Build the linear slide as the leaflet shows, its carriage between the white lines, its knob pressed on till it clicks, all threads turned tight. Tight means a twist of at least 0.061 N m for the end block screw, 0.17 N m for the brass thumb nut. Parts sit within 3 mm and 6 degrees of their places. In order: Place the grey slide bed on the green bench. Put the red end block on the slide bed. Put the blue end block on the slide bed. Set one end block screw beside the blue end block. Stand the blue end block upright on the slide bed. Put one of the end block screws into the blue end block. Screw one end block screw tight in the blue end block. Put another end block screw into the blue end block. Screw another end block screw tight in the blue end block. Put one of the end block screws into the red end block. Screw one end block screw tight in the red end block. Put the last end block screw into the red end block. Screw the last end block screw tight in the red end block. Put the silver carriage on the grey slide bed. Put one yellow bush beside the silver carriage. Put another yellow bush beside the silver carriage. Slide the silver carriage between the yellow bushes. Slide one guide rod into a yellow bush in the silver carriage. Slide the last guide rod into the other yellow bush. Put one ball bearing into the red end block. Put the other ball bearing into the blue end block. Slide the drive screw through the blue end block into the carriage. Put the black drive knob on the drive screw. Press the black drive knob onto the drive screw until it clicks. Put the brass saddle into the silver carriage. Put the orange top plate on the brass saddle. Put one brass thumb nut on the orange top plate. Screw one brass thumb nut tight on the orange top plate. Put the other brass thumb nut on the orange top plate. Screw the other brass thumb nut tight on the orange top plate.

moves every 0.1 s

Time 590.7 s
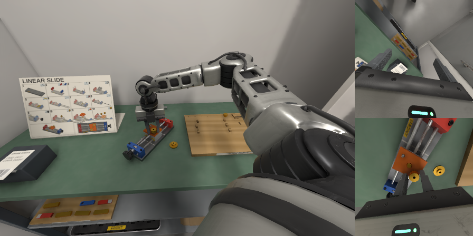C536 R474593353500600500595500530032e543523343 L389538253500600500427500431110e399491182 E457536

R500500500500444500500e501500500
R500501500500444500500
R500500500500444500500
R500500500499444500500
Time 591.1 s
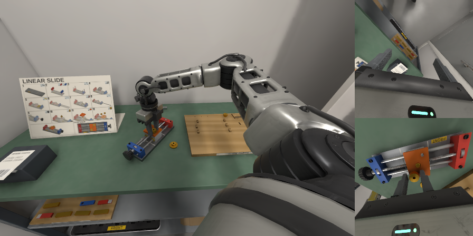C536 R474593353500600500541500591032e543524343 L389538253500600500427500431110e399491182 E457536

R500500500499444500500
R500500500500444500500e501500500
R500500500500444501500
R500500500500444501500
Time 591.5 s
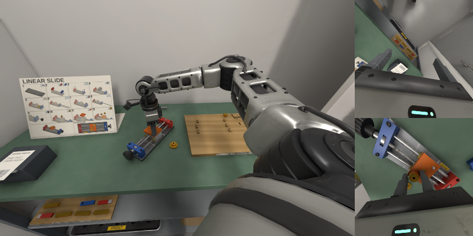C536 R473593353500600500458500591032e544525343 L389538253500600500427500431110e399491182 E457536

R500500500500444500500
R500500500500444500500e499500500
R500500500500448500468
R500500500500468500500
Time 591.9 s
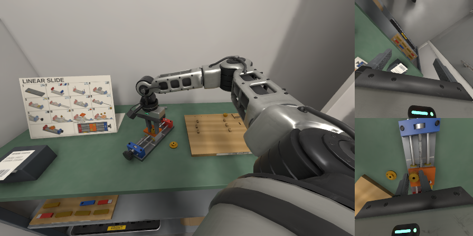C536 R474593353500600500405500531023e544526343 L389538253500600500427500431110e399491182 E457536

R500500500500489500500
R500500500500498500500
R500500500500504500500
R500500500500524500500
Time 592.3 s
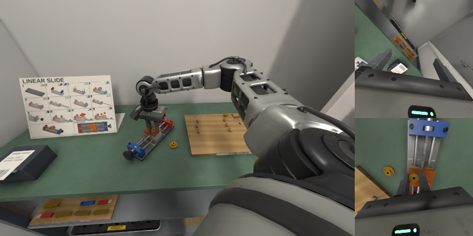C536 R474593353500600500403500524023e544526343 L389538253500600500427500431110e399491182 E457536

R500500500500544500500
R500500500500554500500e498497500
R500500500500556500500
R500500500500556500500
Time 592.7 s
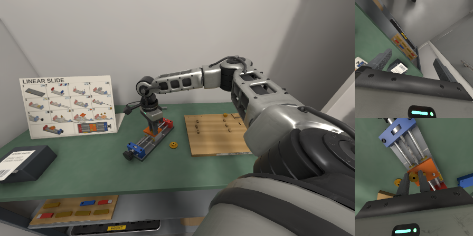C536 R474594353500600500445500583023e544525343 L389538253500600500427500432110e399491182 E457536

R500500500500556499500
R500500500500556499500e499495499
R500500500500556500500
R500500500500556500500
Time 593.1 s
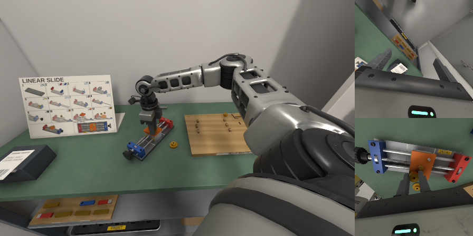C536 R474593353500600500526500597023e543524343 L389538253500600500427500431110e399490182 E457536

R500500499500556500500
R500500499500556500500
R500500500500556500500e498496500
R500500500500556500500
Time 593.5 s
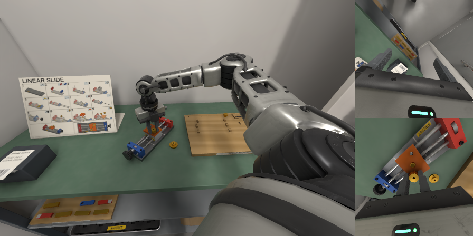C536 R474593353500600500589500545023e543523343 L389538253500600500427500432110e399491182 E457536

R500500500500556500500
R500500500500556500500
R500500500500556500500e499495499
R500500500500556500500
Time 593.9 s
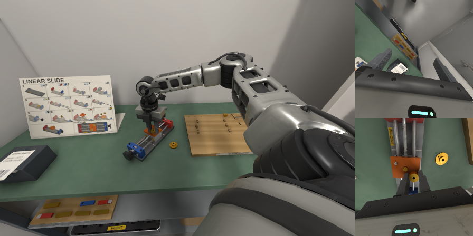C536 R474594353500600500593500463023e543522343 L389538253500600500427500431110e399491182 E457536

R500500500500556500500
R500500500500556500500
R500500500500553500500
R500500500500533500500
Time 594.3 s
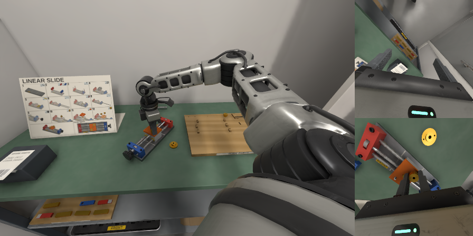C536 R474593353500600500535500406023e543521342 L389538253500600500427500431110e399491182 E457536

hold
R500500500500502500500
hold
hold
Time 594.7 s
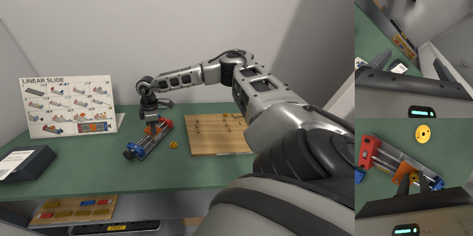C536 R474593353500600500525500403023e543521342 L389538253500600500427500431110e399491182 E457536

R500500500500500500510
R500500500500500500509
hold
hold
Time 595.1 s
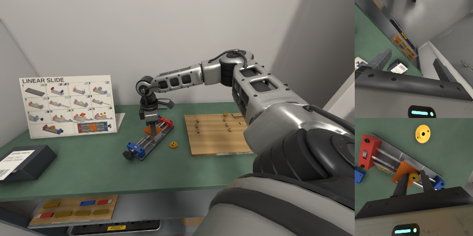C536 R474593353500600500525500403033e543521342 L389538253500600500427500431110e399491182 E457536

R500500500500496500500
R500500500500476500500e499498500
R500500500500455500500
R500500500500446500500
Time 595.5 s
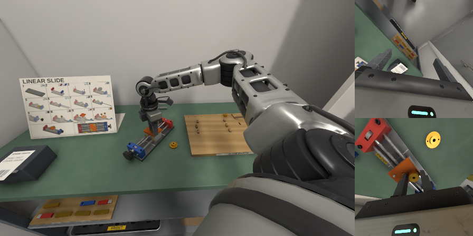C536 R474594353500600500565500424032e543521342 L389538253500600500427500431110e399491182 E457536

R500501500500445500500
R500500500500444500500
R500500500500444500500e500500500
R500500500500444500500
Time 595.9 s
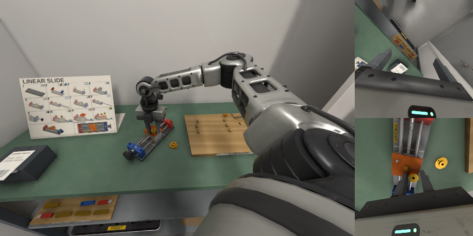C536 R474594353500600500600500498032e543523343 L389539253500600500427500431110e399491182 E457536

R499500500500444500500
R500500500500444500500
R500500500500444500500
R500500500500444500500e500501500
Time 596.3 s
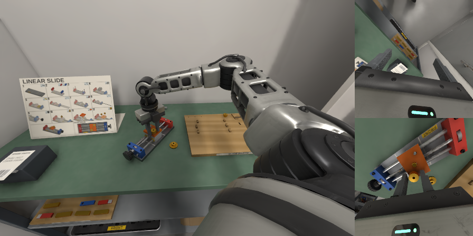C536 R474594353500600500567500574032e543524343 L389539253500600500427500431110e399491182 E457536

R500500500500444500500
R500500500500444500500
R500500500499444500500
R500500500499444500500e500500500
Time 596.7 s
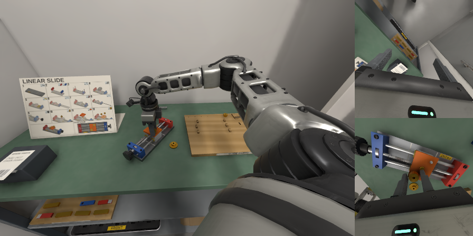C536 R474594353501600500489500599032e543525343 L389538253500600500427500431110e399491182 E457536

R500500500500444501500
R500500500500444501500
R500500500500444500500
R500500500500444500500
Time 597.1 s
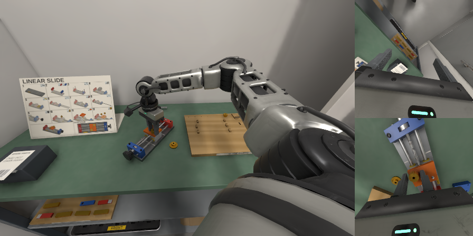C536 R473594353500600500418500558032e544526343 L389538253500600500427500431110e399491182 E457536

R500500500500448500468e499499500
R500500500500467500500
hold
hold
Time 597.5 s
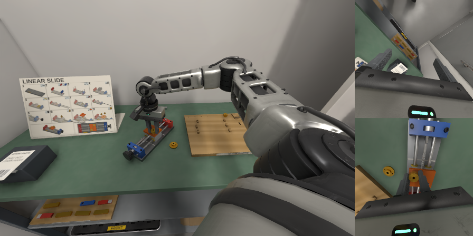C536 R474594353500600500402500521023e544526343 L389538253500600500427500431110e399491182 E457536

R500500500500504500500
R500500500500524500500
R500500500500545500500
R500500500500554500500
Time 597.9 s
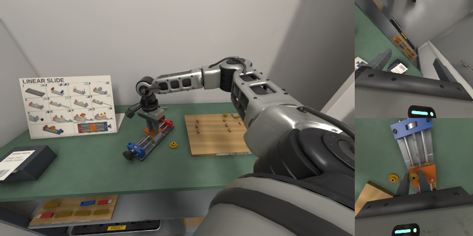C536 R474594353500600500422500562023e544526343 L389538253500600500427500431110e399491182 E457536

R500500500500555500500e498497500
R500500500500556500500
R500500500500556500500
R500500500500556500500
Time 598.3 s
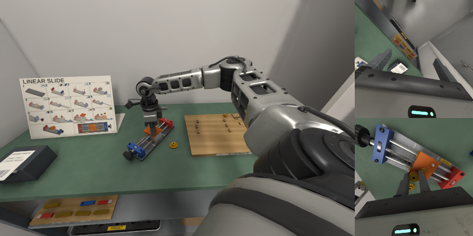C536 R474594353500600500494500600023e544526343 L389539253500600500427500431110e399491182 E457536

R500500500500556500500e499495499
R500500500500556499500
R500500500500556499500
R500500500500556500500
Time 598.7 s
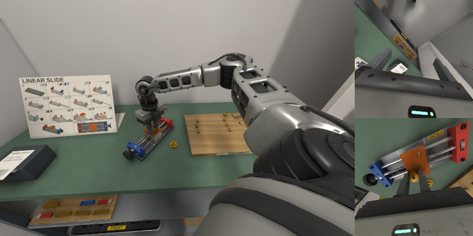C536 R473593353500600500571500571023e543523343 L389538253500600500427500431110e399491182 E457536

R500500500500556500500
R500500501500556500500
R500500500500556500500e498496500
R501500500500557500500
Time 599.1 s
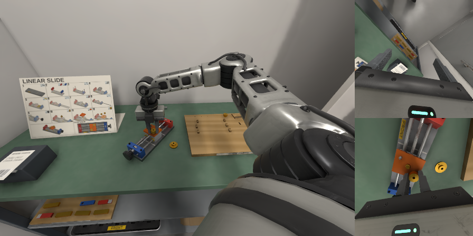C536 R473594353500600500600500494023e543523343 L389538253500600500427500431110e399491182 E457536

R501500500500557500500
R501500500500556499500e498495499
R501500500499556499500
R501500500499558500500
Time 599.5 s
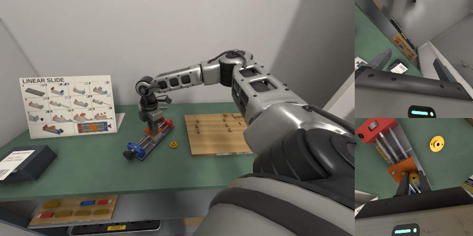C536 R474594353500600500562500421024e543521342 L389538253500600500427500431110e399491182 E457536

R501500500500554500500
R500500500500533500500
R500500500500512500500
R500500500
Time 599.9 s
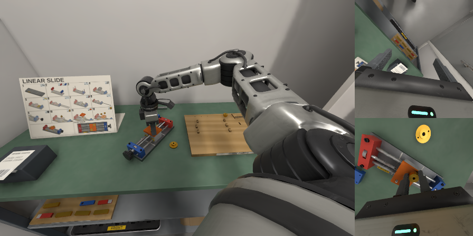C536 R474594353500600500526500403024e543521342 L389538253500600500427500431110e399491182 E457536

hold
hold
R500500499500497500500
R500500499500494500500
R500500499500495500500
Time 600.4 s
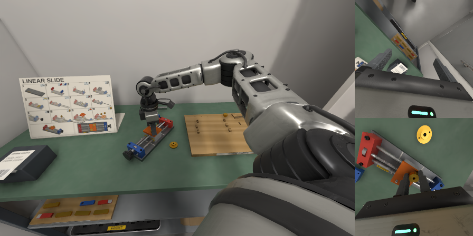C536 R474594352500600500531500405024e543521342 L389538253500600500427500431110e399491182 E457536

R500500500500498500510
R500500500500500500508
hold
hold
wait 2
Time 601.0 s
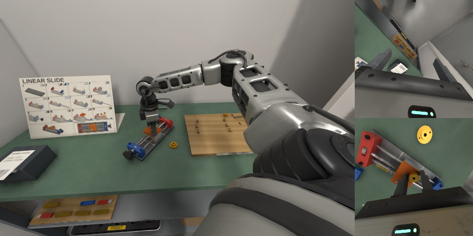C536 R474594352500600500531500405032e543521342 L389538253500600500427500431110e399491182 E457536

R500491500
R502483501500500500513
R515483507
R530488514
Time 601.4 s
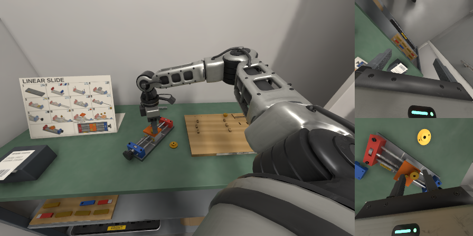C536 R476588354500600500532500405045e546520342 L389538253500600500427500431110e399491182 E457536

R542493520500501500500e535500495
R547497523
R548500524500501500500
R549502523500501499500
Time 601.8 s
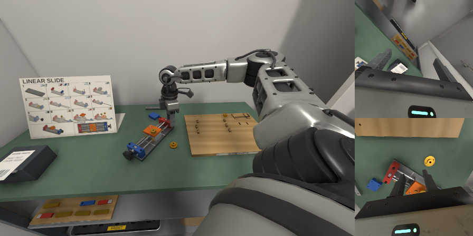C536 R496587363499600500530500405045e563522339 L389538253500600500427500431110e399491182 E457536

R549502523500502499500
R549503524
R548503524500501500500
R548503523
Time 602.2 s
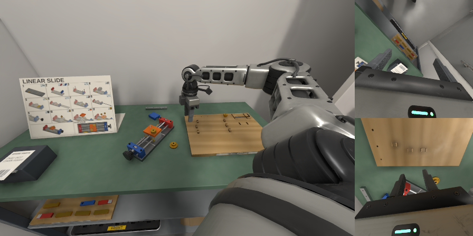C536 R517588374500600500528500404045e577527334 L389538253500600500427500431110e399491182 E457536

R548504523500501499500
R548504523
R549504523501502500500
R549505523
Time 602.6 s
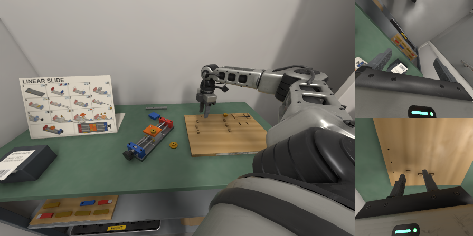C536 R539590384500600500527500404045e585530329 L389538253500600500427500431110e399491182 E457536

R548506524500501499500
R548506524500501499500
R548506523
R547507523501501500500
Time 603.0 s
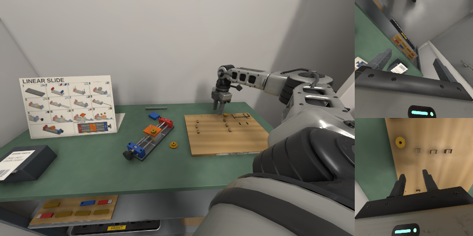C536 R560592394500600499525499403045e586532328 L389538253500600500427500431110e399491182 E457536

R542509521
R536510518500501499500e487496509 Le500500501
R521506511500501499500
R506501505
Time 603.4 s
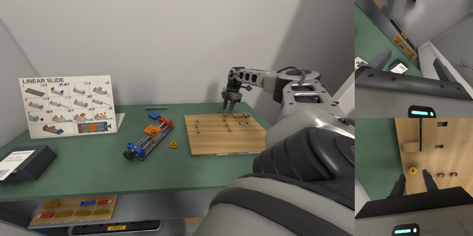C536 R575596401500600499524499403045e582531331 L389538253500600500427500431110e399491182 E457536

hold
hold
hold
hold
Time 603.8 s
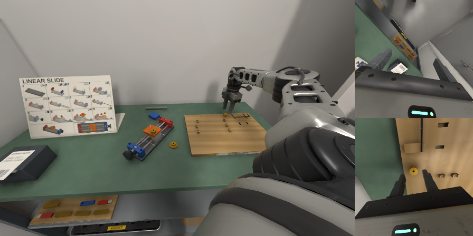C536 R575596402500600500524500403045e582531331 L389538253500600500427500431110e399491182 E457536

R500510500
R500520501
R500520501
R500514500
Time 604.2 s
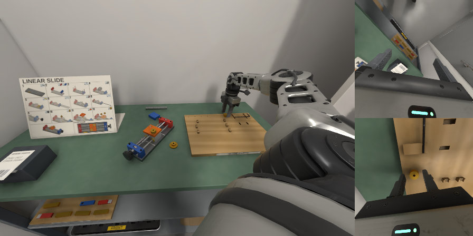C536 R575603402500600500524500403045e580532332 L389538253500600500427500431110e399491182 E457536

R500507499
R500502500501500501500
hold
R500500500500500500460
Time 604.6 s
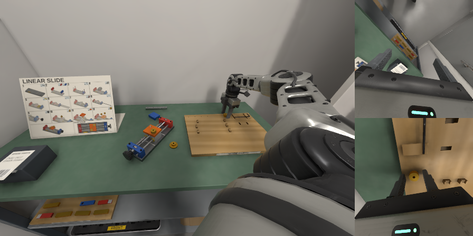C536 R575604402500600501524501403045e581533332 L389538253500600500427500431110e399491182 E457536

R500500500500500500460
R500500500500500500464
R500500500
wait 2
R493491497500497500500
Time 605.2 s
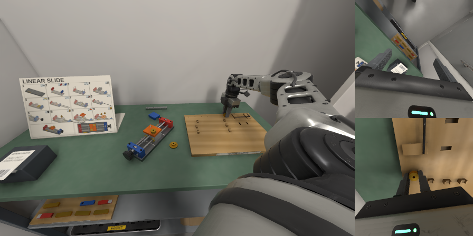C536 R575604402500600500524500403024e581533332 L389538253500600500427500431110e399491182 E457536

R483482493500493500500
R470480487500489500500
R459484481500485500500
R453487479500483500500
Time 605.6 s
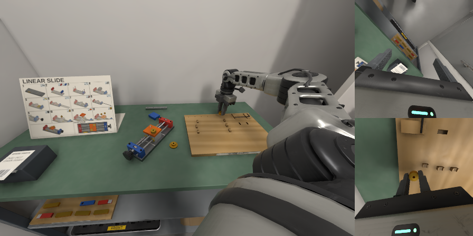C536 R563597396500600501539501408024e585532328 L389538253500600500427500431110e399491182 E457536

R452489478499483500500
R451490479499483500500
R451491479499483500500
R452491478499483500500
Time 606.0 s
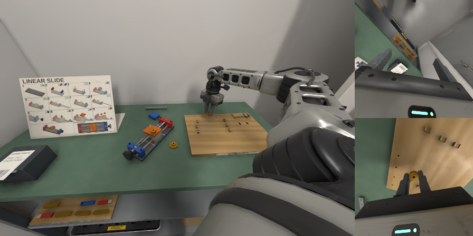C536 R542592387500600500562500421024e584531329 L389538253500600500427500431110e399491182 E457536

R452492478500483500500
R451492478500484501500e483489510
R451492479499484501500e479488512
R452492479499483500500
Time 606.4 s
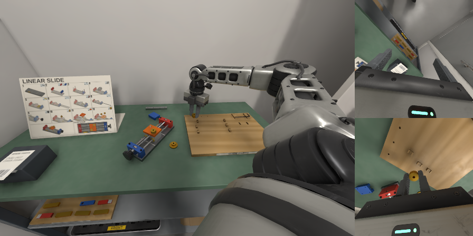C536 R520588377500600500579500439024e577527333 L389538253500600500427500431110e399491182 E457536

R452494478499483500500
R452493478500483501500
R451493478500483501500
R451494478500483500500e466489510
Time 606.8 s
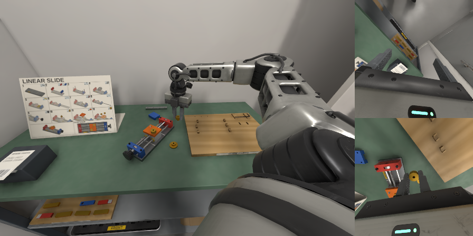C536 R499585368500600500592500462024e564523339 L389538253500600500427500431110e399491182 E457536

R451495479500483500500e461488509
R451495479500483500500
R452496479500484501500
R456498480500485501500
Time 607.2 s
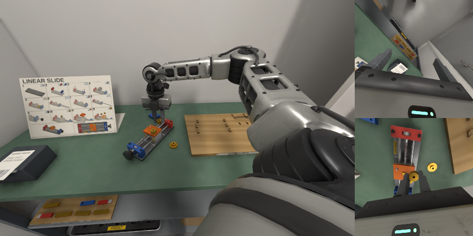C536 R478583358500600500599500487024e547519342 L389538253500600500427500431110e399491182 E457536

R463501483500487500500
R478502490500492500500
hold
hold
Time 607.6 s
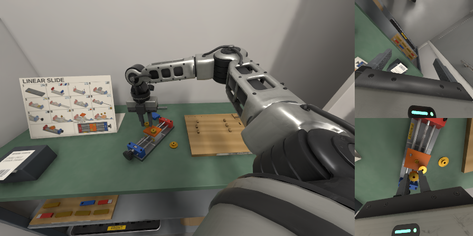C536 R467584353500600500600500499024e538519342 L389538253500600500427500431110e399491182 E457536

hold
hold
hold
R500500508
